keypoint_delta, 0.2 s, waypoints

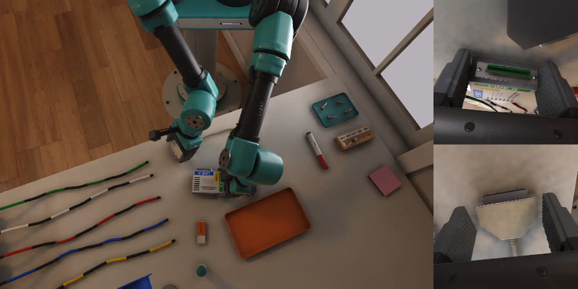R -91 793 298, -35 91 -21, -52 -1 85, 72. L 55 799 190, -44 90 0, 0 0 -100, 70. Camera 821, 4 93 37, 100 -4 0

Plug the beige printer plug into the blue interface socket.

R500506500501499500500500500 L500500500500500510500500490
